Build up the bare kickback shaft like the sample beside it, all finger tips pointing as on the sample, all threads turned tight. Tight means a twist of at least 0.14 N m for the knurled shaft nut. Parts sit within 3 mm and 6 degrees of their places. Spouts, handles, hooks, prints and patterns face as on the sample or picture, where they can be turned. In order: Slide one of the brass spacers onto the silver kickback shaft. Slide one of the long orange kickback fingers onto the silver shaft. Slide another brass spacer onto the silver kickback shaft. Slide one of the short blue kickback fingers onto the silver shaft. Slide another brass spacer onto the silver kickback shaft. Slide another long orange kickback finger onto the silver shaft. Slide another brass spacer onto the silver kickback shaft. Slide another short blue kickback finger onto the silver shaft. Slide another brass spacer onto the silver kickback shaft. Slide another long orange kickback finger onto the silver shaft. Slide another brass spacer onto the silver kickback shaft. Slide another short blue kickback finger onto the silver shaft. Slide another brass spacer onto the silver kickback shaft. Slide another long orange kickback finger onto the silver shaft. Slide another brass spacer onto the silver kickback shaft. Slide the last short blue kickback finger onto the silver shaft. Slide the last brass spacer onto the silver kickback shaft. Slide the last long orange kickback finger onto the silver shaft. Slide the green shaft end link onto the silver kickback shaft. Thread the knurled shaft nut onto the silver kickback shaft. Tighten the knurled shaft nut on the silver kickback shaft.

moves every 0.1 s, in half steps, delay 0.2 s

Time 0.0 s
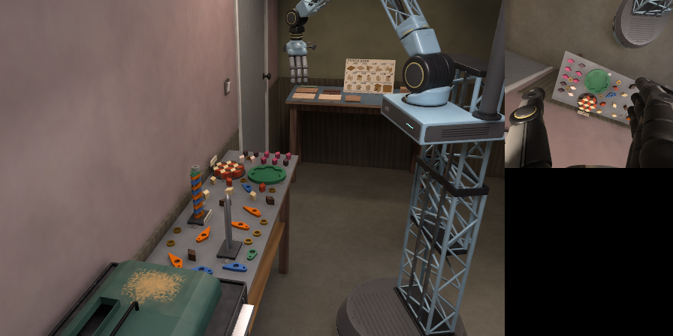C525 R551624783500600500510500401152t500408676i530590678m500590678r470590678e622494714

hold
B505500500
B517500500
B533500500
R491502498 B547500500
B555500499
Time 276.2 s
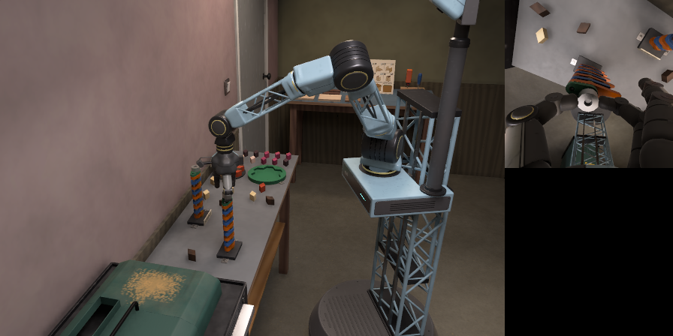C525 R472689599500600500495500600030t500471658i530595676m500524660r470594676e570566569

R502502499500598500500
R502500499500596500500e502542452
R502500499500594500500
R501502498502594499500
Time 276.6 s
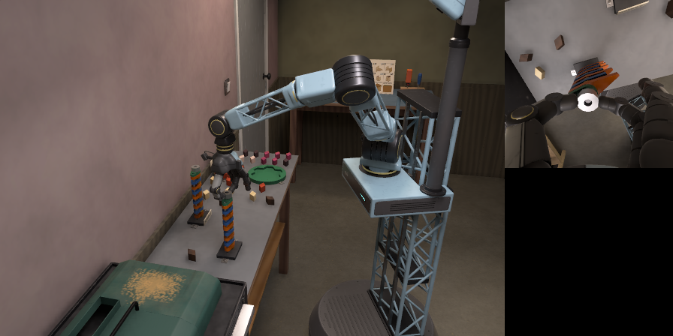C525 R473689599500600500568500574030t500471658i530595676m500524660r470594676e571577557

R502500499500594500500e500550459
R502500499500596500500
R501500498500590500500
R499500498499578498500
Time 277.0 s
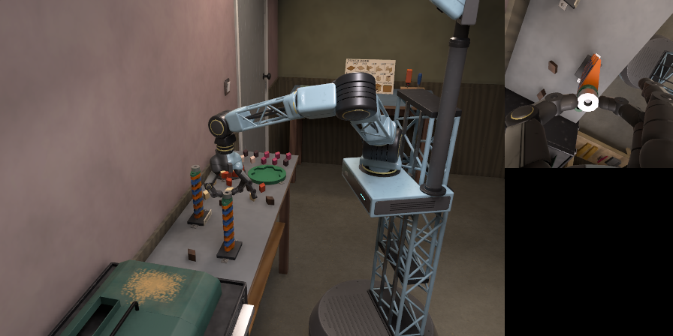C525 R473689599500600500597500523030t500471658i530595676m500524660r470594676e571584550

R499500498499560498500e496532478
R500502500500532500500
hold
R500500500
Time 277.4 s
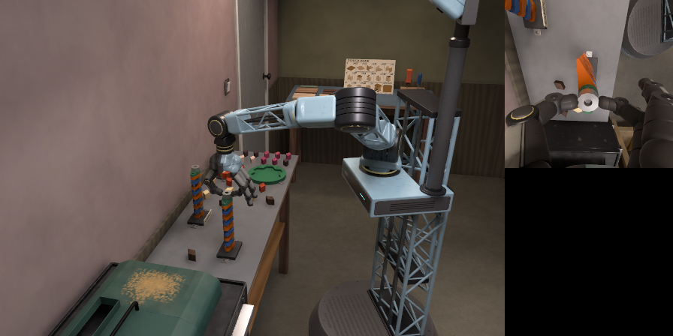C525 R473689599501600500596499471030t500471658i530595676m500524660r470594676e570593544

hold
Rt500506498m500491496
Rt500501500m500498500
Rt500499500m500500501
Rm500500499
Rt500499500m500500499
Rt500499500m500501500
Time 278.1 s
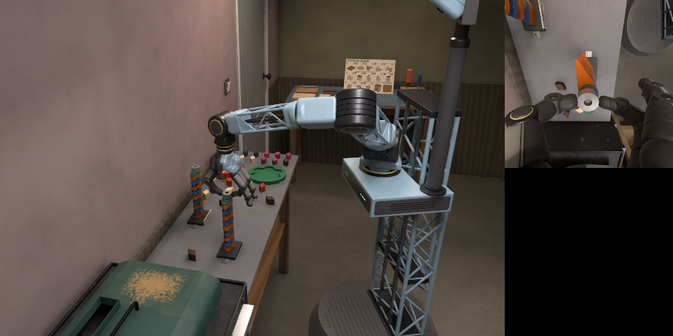C525 R473689599501600500596499471033t500469658i530595676m500526660r470594676e570593544

Rt500496500i500504498m500505500r500504498
Rt500494500i500515492m500507500r500516492
Rt500495500i500519489m500505500r500520489
Rt500499500i500518488m500502500r500516490
Rt500501500i500515489r500515489
Ri500511492r500510493
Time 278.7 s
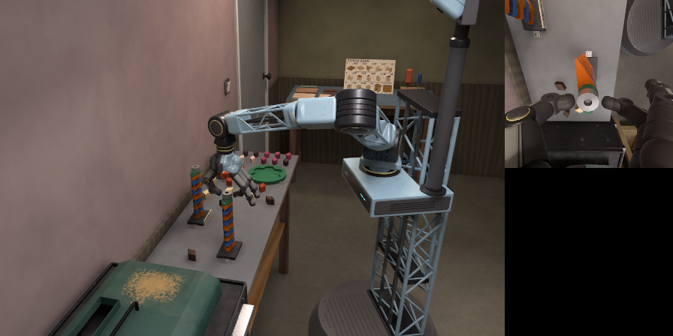C525 R473690599501600500596499471044t500465658i530608670m500532660r470608669e570593544

R500500500500490500500i500507495r500507495
R500500500500466500500r500504497
R501500502500442500500i500501499
R501498504500422500500e503462526
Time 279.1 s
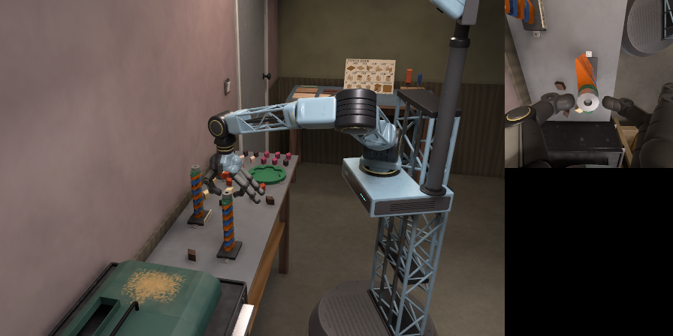C525 R473690599501600500596499474043t500465658i530624658m500532660r470622659e570593544

R501498502500412500500
R500498500500408500500
R501498502500406500500e502456539
R501500502500404500500
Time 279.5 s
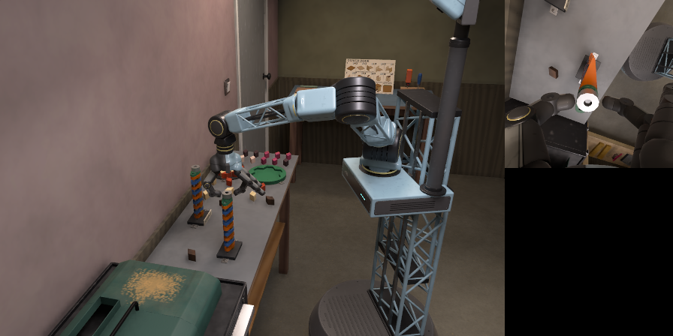C525 R473690599501600500595499532043t500465658i530624657m500532660r470625657e570583551

R500500500500404500500
R498498501500404500500e499458544
R499498502498406501500
R498500501498404501500e498462546
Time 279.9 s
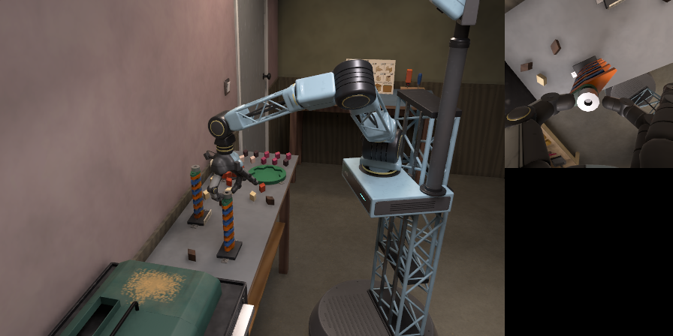C525 R473690599501600500552499585043t500465658i530625657m500532660r470625657e570574560

R501500502500402500500
R500498500501400502500
R498498501501400502500e496464549
R498498501500400500500
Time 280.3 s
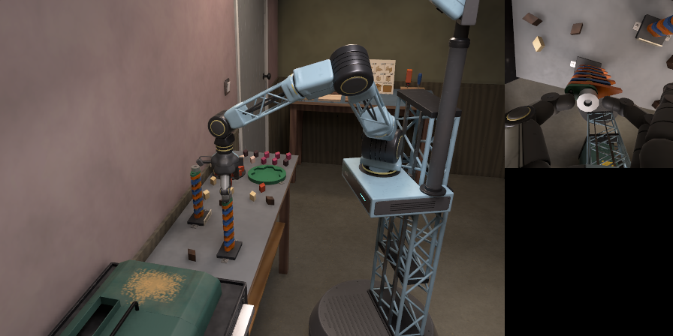C525 R472690599501600500494500600043t500465658i530625657m500532660r470625657e570568568

R499500498500400500500
R499500498500400500500e494474549
R501500502500400500500
R500500500500400500500
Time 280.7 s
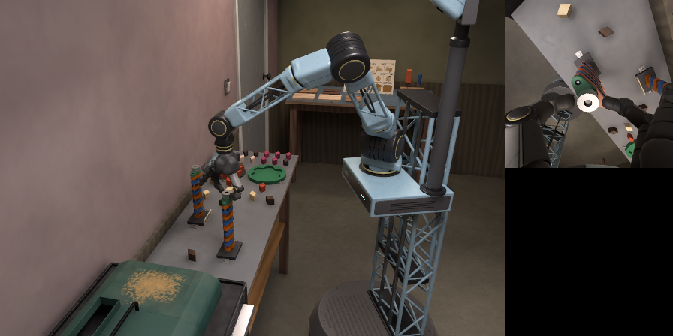C525 R472689599501600500429500570043t500465658i530625657m500532660r470625657e569561578

R500500500500400500500e493482545
R500498500500400500500
R501498498500400500500
R499498498500400500500e494486541
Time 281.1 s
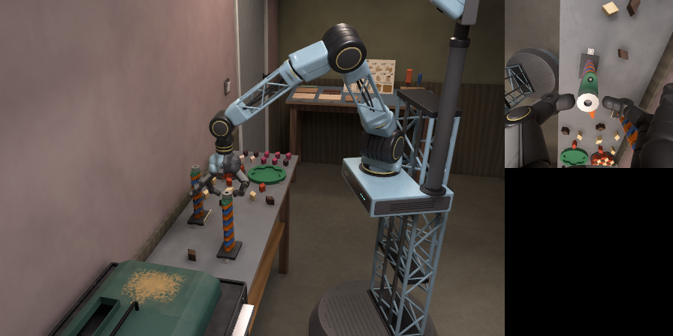C525 R472689599500600501400500506043t500465658i530625657m500532660r470625657e567556588

R500500500500400500500
R502500499499402498500
R502500499499404498500e493490535
R501498502498404501500
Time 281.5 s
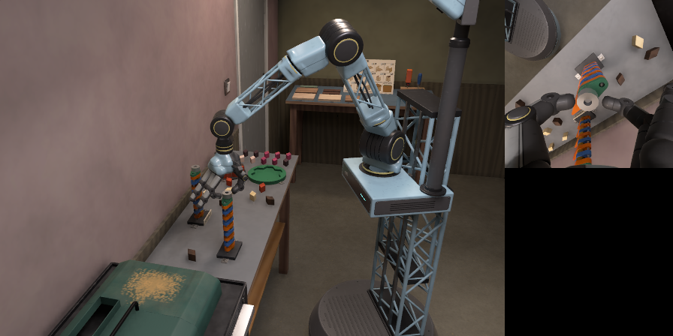C525 R472689598500600501422500438043t500465658i530625657m500532660r470625657e566553597

R502500499498404501500
R502500501500404500500
R500500500500404500500e494494526
R502500499500406500500
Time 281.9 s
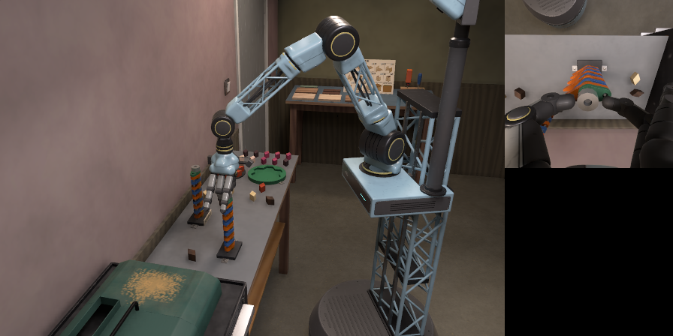C525 R472689598500600500480500402043t500465658i530625657m500532660r470625657e565551605

R502500499500406500500
R501500502500404500500
R501498502500404500500
R501500502500404500500
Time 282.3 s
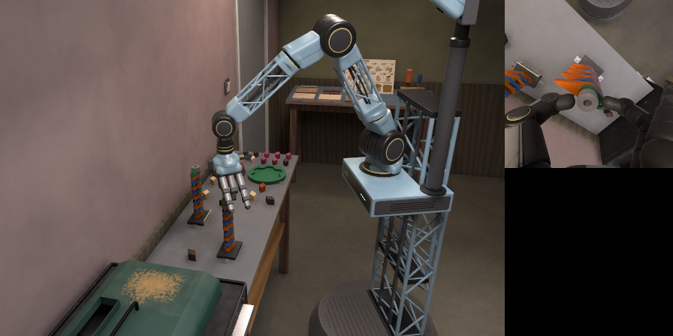C525 R473689598501600500554500416043t500465658i530625657m500532660r470625657e563550613

R501500502500406500500e494498526
R501500502500408500500
R500500500498420501500
R500500500500438500500
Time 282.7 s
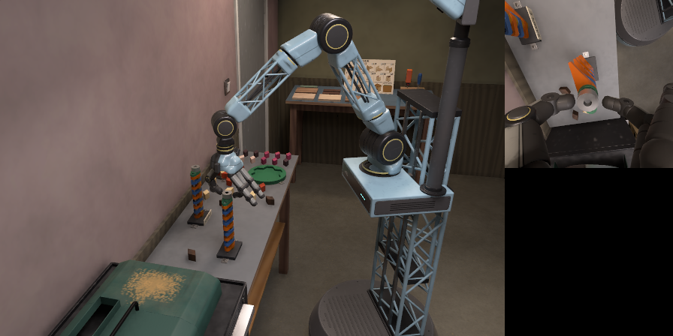C525 R473689599500600501592500462043t500465658i530625657m500532660r470625657e562549617

R500498500500466500500
hold
R500500500
hold
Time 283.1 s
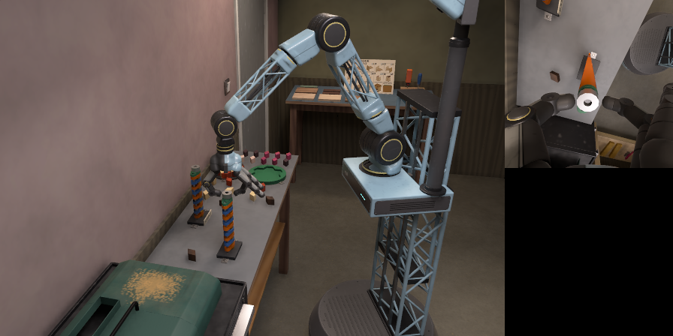C525 R473689598500600500600500506043t500465658i530625657m500532660r470625657e561549622

hold
Rt500502500m500499500
Rt500506500m500496500
Rm500495500
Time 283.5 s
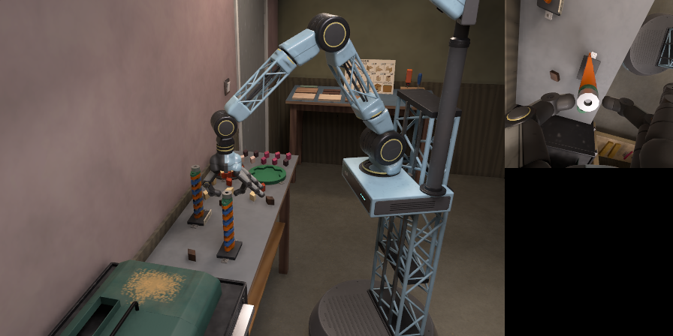C525 R473689598500600500600500506043t500466658i530625657m500532660r470625657e561549622

Rt500505500m500495500
R501498502t500499500m500495500
Rt500498500m500495500
Rt500499500m500499500
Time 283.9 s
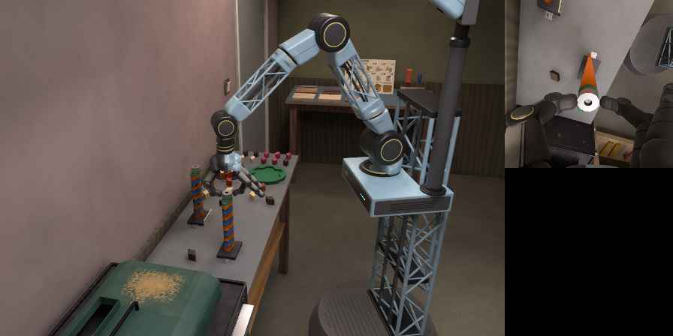C525 R473689598500600500600500506033t500470658i530625657m500527660r470625657e561549622

R500500500t500504498i500498502m500495497r500498501
Rt500508497i500494505m500490495r500494505
Rt500510496i500493506m500486493r500493506
Ri500492506r500492506
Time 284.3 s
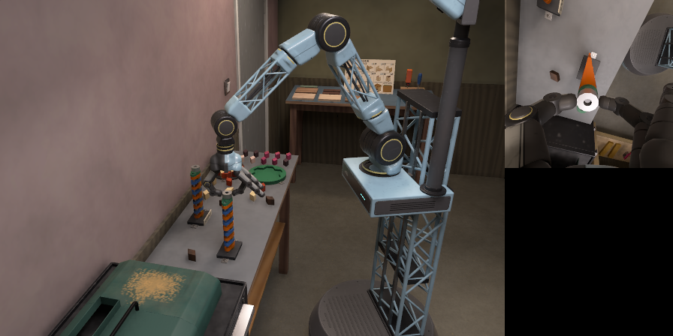C525 R473689598500600500600500506033t500469658i530624657m500525660r470624658e561549622

Rt500510497i500492506m500485494r500492506
Ri500492506r500492506
Ri500492505r500492505
Ri500492505r500492505
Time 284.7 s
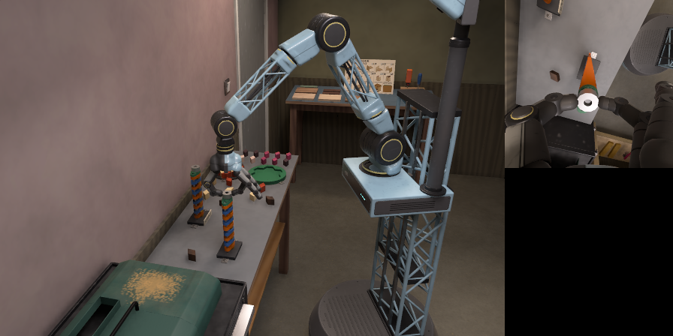C525 R473689598500600500600500506029t500471657i530615665m500524659r470614665e561549622

R500500500500518500500i500492505r500492505e498500509
R500500500500544500500i500492505r500492505
R500500500500570500500
R502500499500586500500
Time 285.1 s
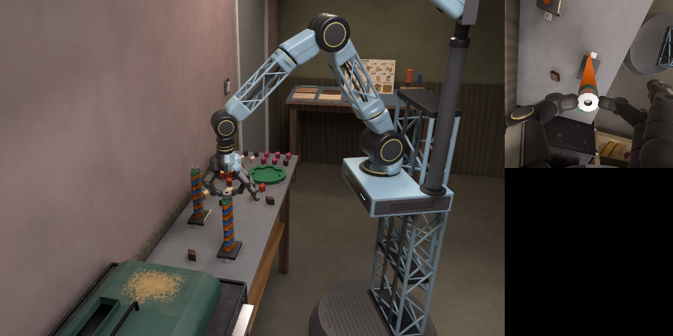C525 R473689598500600500600500502029t500471658i530605671m500524660r470605671e561549622

R500500500500594500500
R500500500500596500500
R500500500500596500500e507502465
R500500500500596500500
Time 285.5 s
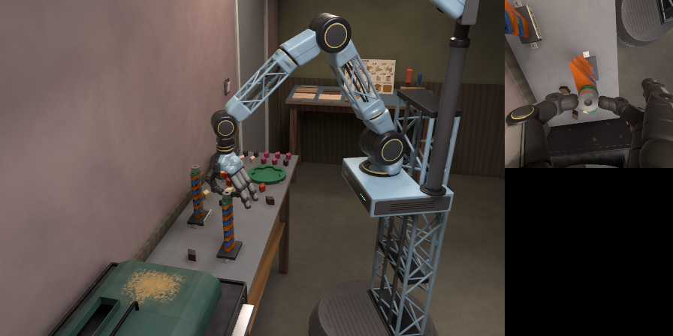C525 R473689598500600500580500440029t500471658i530600675m500524660r470599675e562549617

R499500498500596500500
R500500500500596500500
R500500500500596500500
R500500500500596500500e507508465
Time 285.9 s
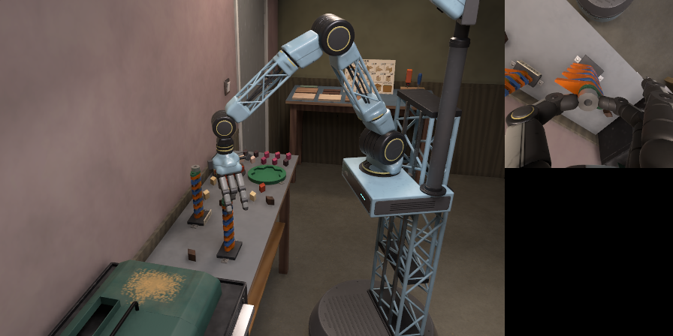C525 R472689598500600500524500403029t500471658i530600675m500524660r470599675e563550611

R500500500500596500500
R500500500500596500500
R498500501500596500500
R498500501500596500500e506510459
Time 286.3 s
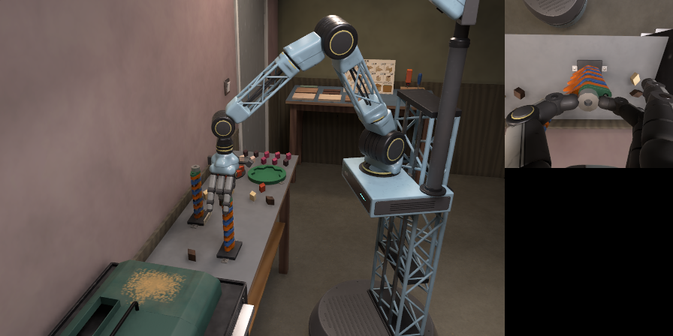C525 R472689598500600500456500410029t500471658i530600675m500524660r470599675e565551604

R501500502500598500500
R501500502500600500500
R501500502500602500500
R501500502500602500500e505516455
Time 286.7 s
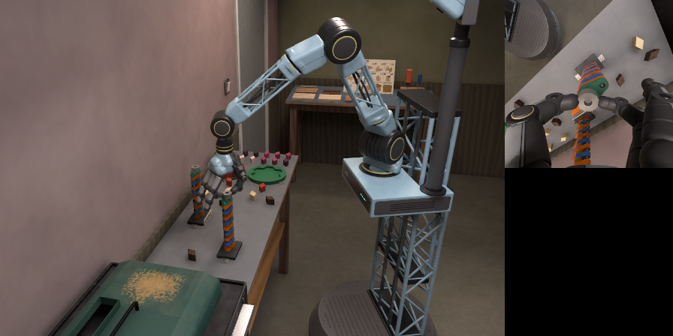C525 R472689598500600500412500452029t500472658i530600675m500524660r470599675e566553598

R501502502499600498500
R501502502500600500500
R501500502500600500500
R501500502500600500500e507524449
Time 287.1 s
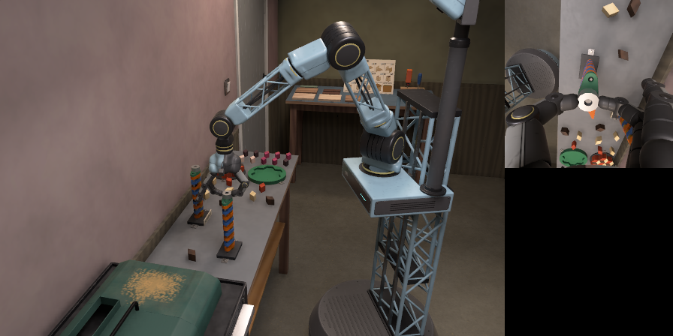C525 R472690599501600500403501522029t500472658i530600675m500524660r470599675e567556590

R501502502499600498500
R502500501500600500500
R501502502500600500500
R502502501500600500500e506534445
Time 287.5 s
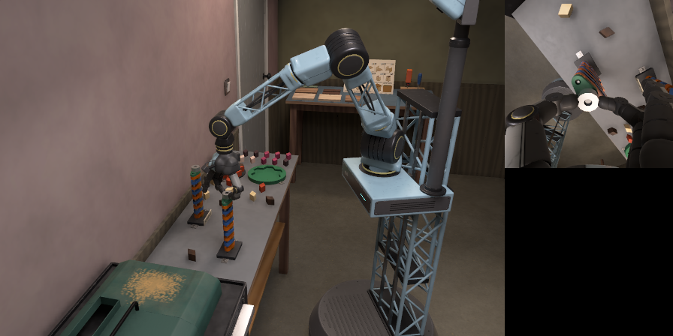C525 R472690599501600500442501581029t500472658i530600675m500524660r470599675e568560580

R502500499500602500500
R502500499500602500500
R502502501499600498500
R502502499499598498500e501542450
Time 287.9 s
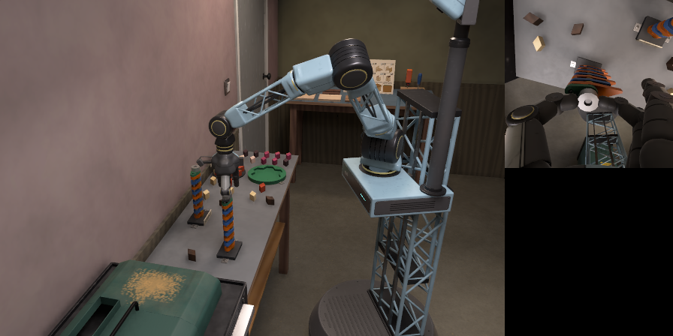C525 R472690599500600500511500599029t500472658i530600675m500524660r470599675e570566569

R502500499500596500500
R502500499502596499500
R502502499500596500500e500548452
R502502499500594500500
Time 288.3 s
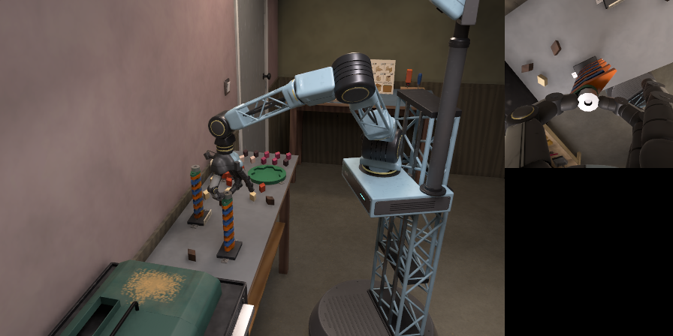C525 R473690599500600500573500568029t500471658i530600675m500524660r470599675e571574559

R502500499500594500500
R500502500499582498500e497558455
R500500500500568500500
R500500500500546500500
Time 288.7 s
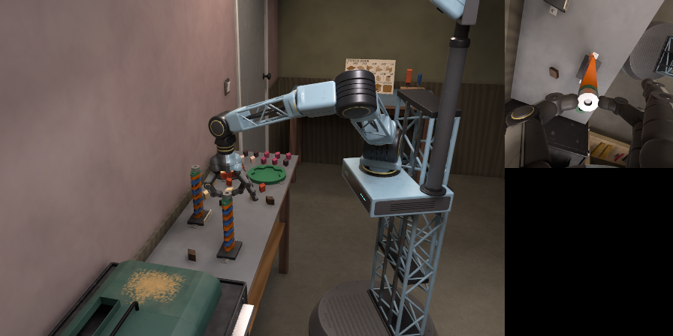C525 R473690599500600500600500506029t500471658i530600675m500524660r470599675e571584550

R502500499500522500500
R500502500500506500500
hold
hold
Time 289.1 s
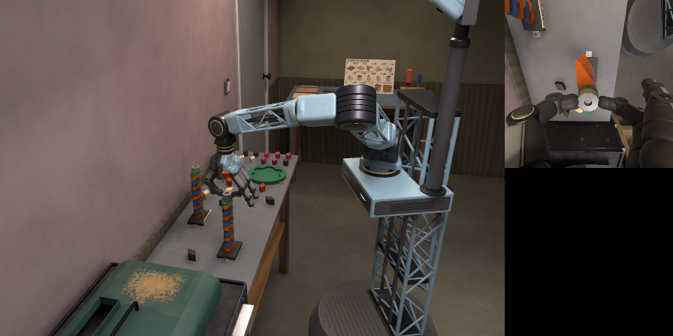C525 R473690599501600500596499471029t500471658i530599675m500524660r470599675e570591545

Rt500505498m500492497
Rt500500501m500499500
Rt500499500m500501500
hold
Rt500499500
Rt500499500m500501500
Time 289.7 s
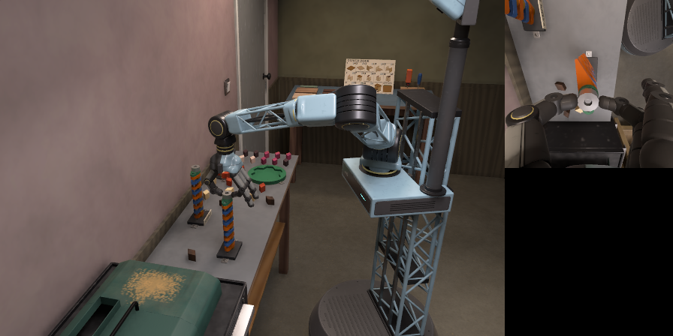C525 R473690599500600500596500471033t500469658i530599675m500526660r470599675e570591545

Rt500495500i500502499m500505500r500502499
R500500500t500493500i500513492m500508500r500513492
Rt500495500i500514491m500506500r500514491
Rt500499500i500514491m500502500r500514491
Rt500501500i500512490r500513490
Rt500502500i500511491r500511491
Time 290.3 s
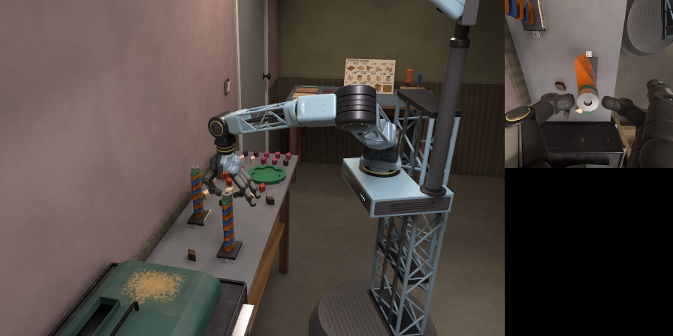C525 R473690599501600500596500471044t500464658i530609669m500532660r470609669e570591545

R501500502500486500500r500505496e498498501
R501500502500460500500r500505496
R501500502500436500500r500505496
R501498502500420500500i500501499e502462531
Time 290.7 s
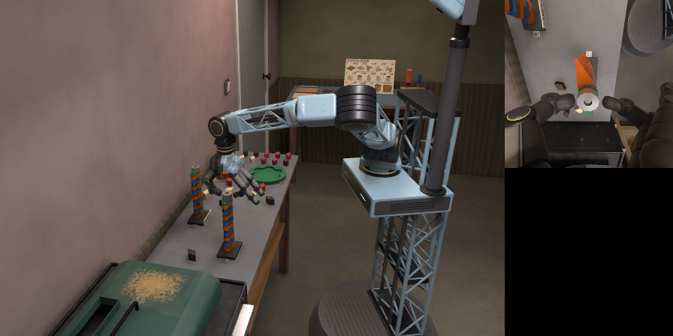C525 R473690599501600500597500474043t500466658i530623659m500532660r470620661e570591545

R501498502500412500500
R500498500500406500500
R498498501500404500500e500456539
R499498502500404500500
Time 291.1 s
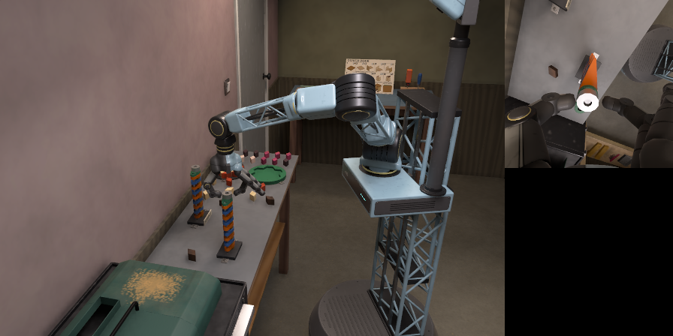C525 R473690599501600500596499527043t500466658i530624657m500532660r470624658e570583551

R501500502500406500500
R501500502500406500500e500458546
R501498502500404500500
R498500499500402500500e498464546
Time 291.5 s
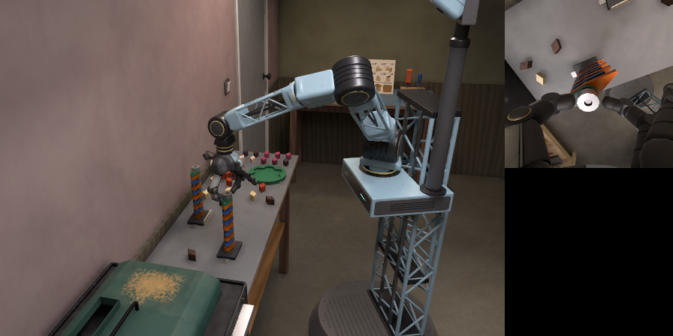C525 R473690599501600500557499582043t500466658i530624657m500532660r470624657e570574560

R498500501498400501500
R499500502498400501500
R501498502500400500500e498468548
R499498498501400502500
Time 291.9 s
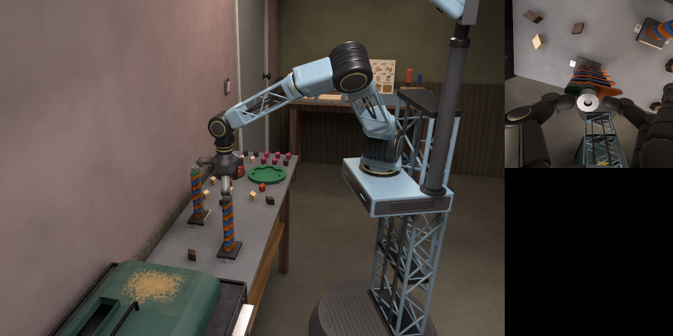C525 R472690599501600500490500599043t500466658i530624657m500532660r470624657e569566570

R499500496501400502500
R500498500500400500500e493476545
R501498502500400500500
R499500498500400500500
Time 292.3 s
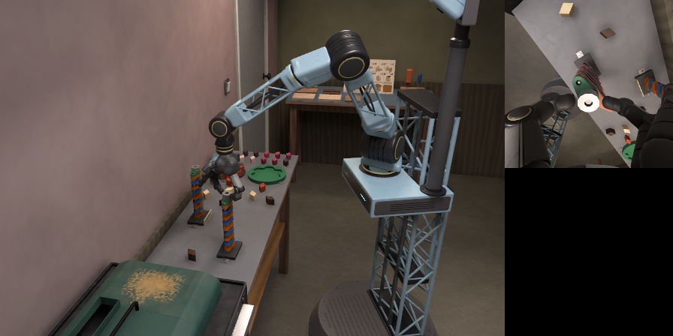C525 R472690599500600500420500561043t500466658i530624657m500532660r470624657e568559583

R500500500500400500500
R500500500499400498500e492486541
R499498498500400500500
R499500498500400500500
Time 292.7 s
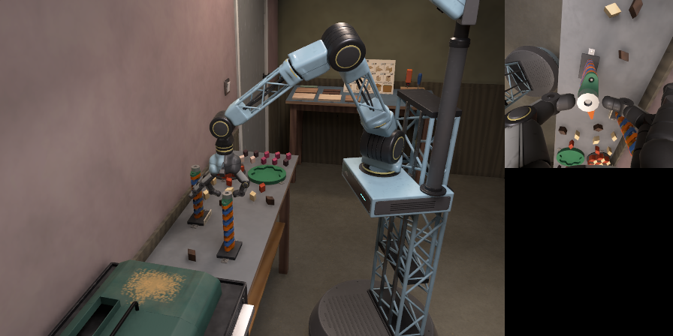C525 R472690599500600500400500492043t500466658i530625657m500532660r470625657e567555592

R502498499498402501500e494488539
R502500501500402500500
R502500499500404500500
R500500500500404500500
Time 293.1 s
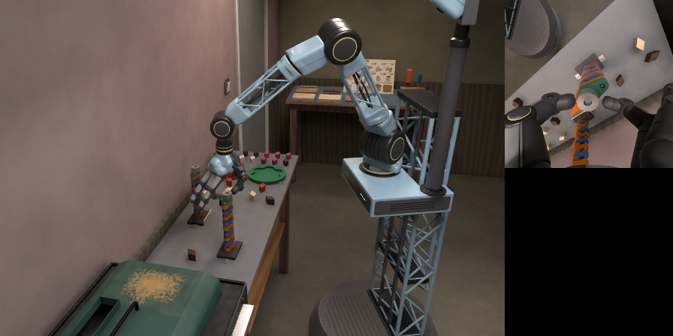C525 R472690598500600500424500435043t500466658i530625657m500532660r470625657e566553598

R501500502500406500500
R502500499500404500500e493494529
R502498499500404500500
R500498500500404500500
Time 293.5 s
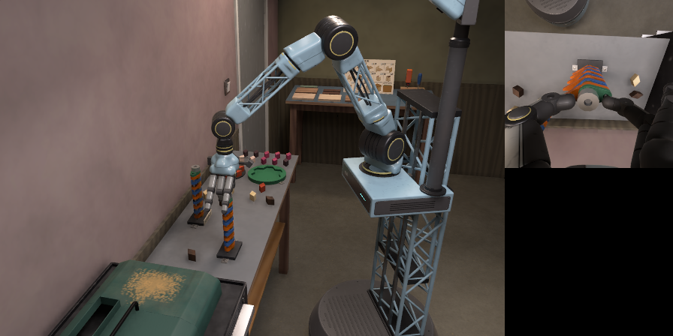C525 R472690598500600500483500401043t500466658i530625657m500532660r470624657e564551606

R501500502500406500500
R501500502500406500500
R501500502500404500500e494498526
R501500502500404500500
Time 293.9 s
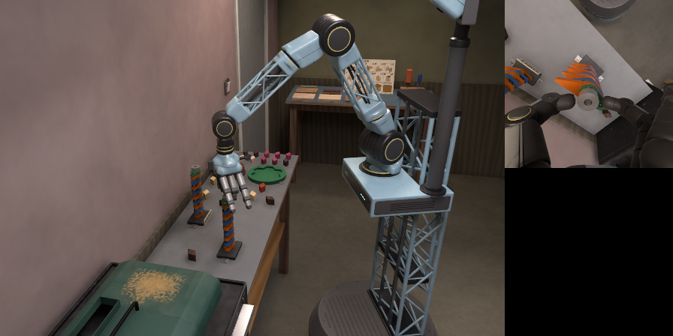C525 R472690598500600500550500413043t500466658i530625657m500532660r470625657e563550613

R502500499500406500500
R501500502500410500500
R501500502500422500500
R501500502500444500500
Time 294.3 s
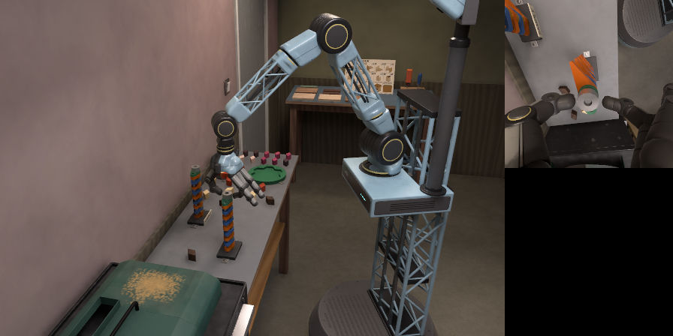C525 R473690598500600500596500473043t500466658i530625657m500532660r470625657e561549620

R500498500500472500500
hold
hold
hold
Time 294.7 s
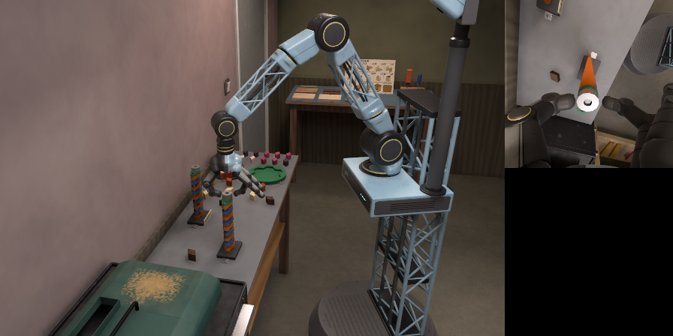C525 R473689598500600500600500507043t500466658i530625657m500532660r470625657e561549623

Rt500504500m500497500
R500500500499500498500t500506500m500495500
Rm500495500
Rt500499500m500495500
Rt500498500m500495500
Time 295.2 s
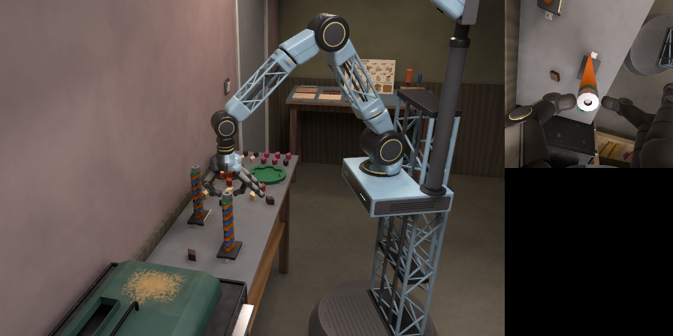C525 R473689598500600500600500506038t500469658i530625657m500530660r470625657e560549623

R502500499500504500500t500500499m500498499
R500502500500526500500t500505498i500495504m500493497r500496503e500500506
R500502500500552500500t500509496i500493506m500488494r500493506
R500502500500576500500t500510497i500492506m500486494r500493506
